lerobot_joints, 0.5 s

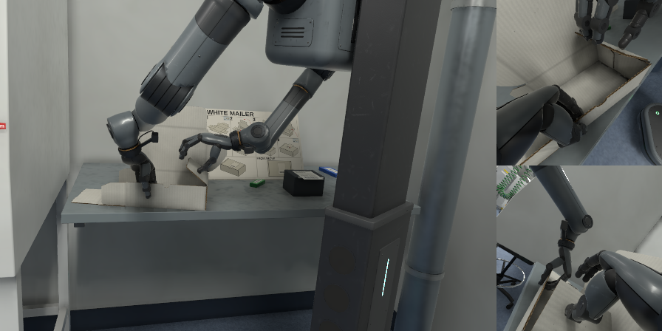R joints 49 42 -108 86 -73 -42 147, 464 22 941, 43 40 -81, 60 54 59, 53, tips 17 13 124, 27 81 125, 6 84 125, -16 80 121. L joints 24 24 -38 68 58 -60 -27, 517 143 845, -33 5 -94, -58 77 24, 0, tips 18 -40 122, 24 -54 122, 6 -55 122, -13 -52 121. Torso joints 871. Base. Camera -470 831 1224, 64 -74 -22, -74 -67 8
{"right_j1.pos": 49.2, "right_j2.pos": 42.1, "right_j3.pos": -107.7, "right_j4.pos": 86.4, "right_j5.pos": -73.0, "right_j6.pos": -42.5, "right_j7.pos": 146.5, "right_grip.pos": 55, "right_thumb_x.pos": 17.1, "right_thumb_y.pos": 12.7, "right_thumb_z.pos": 123.5, "right_index_x.pos": 26.7, "right_index_y.pos": 81.1, "right_index_z.pos": 124.7, "right_middle_x.pos": 5.6, "right_middle_y.pos": 83.7, "right_middle_z.pos": 124.7, "right_ring_x.pos": -15.6, "right_ring_y.pos": 80.2, "right_ring_z.pos": 121.0, "left_j1.pos": 24.3, "left_j2.pos": 24.2, "left_j3.pos": -37.5, "left_j4.pos": 68.2, "left_j5.pos": 57.7, "left_j6.pos": -60.4, "left_j7.pos": -26.9, "left_grip.pos": 0, "left_thumb_x.pos": 18.1, "left_thumb_y.pos": -39.6, "left_thumb_z.pos": 121.5, "left_index_x.pos": 24.2, "left_index_y.pos": -54.4, "left_index_z.pos": 122.4, "left_middle_x.pos": 5.6, "left_middle_y.pos": -54.8, "left_middle_z.pos": 121.6, "left_ring_x.pos": -13.1, "left_ring_y.pos": -52.5, "left_ring_z.pos": 120.5, "t1.pos": 870.8, "forward.pos": 0.0, "left.pos": 0.0, "turn_left.pos": 0.0}

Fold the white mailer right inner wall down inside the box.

{"right_j1.pos": 48.7, "right_j2.pos": 40.1, "right_j3.pos": -107.9, "right_j4.pos": 82.8, "right_j5.pos": -75.3, "right_j6.pos": -42.5, "right_j7.pos": 149.3, "right_grip.pos": 27, "right_thumb_x.pos": 18.0, "right_thumb_y.pos": 31.2, "right_thumb_z.pos": 122.0, "right_index_x.pos": 25.3, "right_index_y.pos": 69.5, "right_index_z.pos": 124.1, "right_middle_x.pos": 5.6, "right_middle_y.pos": 74.0, "right_middle_z.pos": 124.2, "right_ring_x.pos": -15.3, "right_ring_y.pos": 72.3, "right_ring_z.pos": 121.1, "left_j1.pos": 24.8, "left_j2.pos": 23.6, "left_j3.pos": -38.0, "left_j4.pos": 65.8, "left_j5.pos": 58.0, "left_j6.pos": -60.2, "left_j7.pos": -27.9, "left_grip.pos": 0, "left_thumb_x.pos": 20.7, "left_thumb_y.pos": -64.0, "left_thumb_z.pos": 109.9, "left_index_x.pos": 23.3, "left_index_y.pos": -43.0, "left_index_z.pos": 117.9, "left_middle_x.pos": 5.6, "left_middle_y.pos": -51.8, "left_middle_z.pos": 120.6, "left_ring_x.pos": -13.2, "left_ring_y.pos": -51.6, "left_ring_z.pos": 120.3, "t1.pos": 870.1, "forward.pos": 0.0, "left.pos": 0.0, "turn_left.pos": 0.0}
